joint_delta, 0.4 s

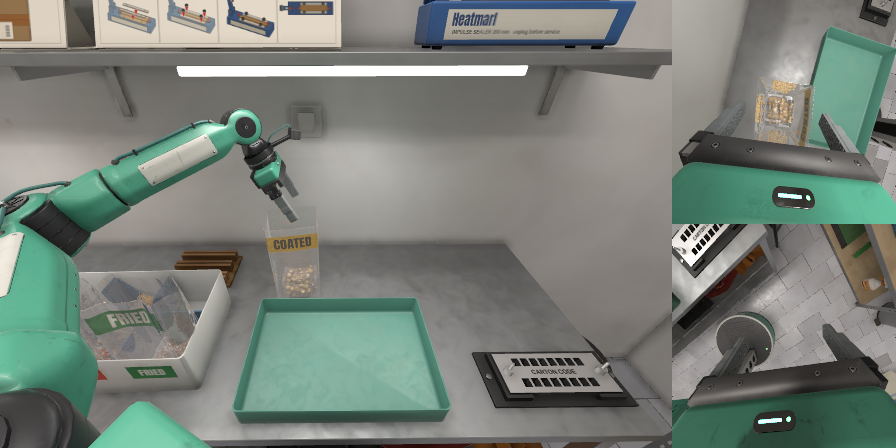R joints 110 101 -79 133 103 -108 33, 331 -467 1127, 15 -1 -99, 1 -100 1, 110. L joints 87 68 -71 96 103 -83 -30, 613 390 1099, 23 -37 -90, -85 -53 0, 110. Torso joints 631. Base. Head 26 34. Camera 133 38 1440, 74 36 -57, 44 -90 0

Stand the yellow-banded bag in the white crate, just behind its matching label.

R500500501501501499501500 L467525508519517561490501 B500500500
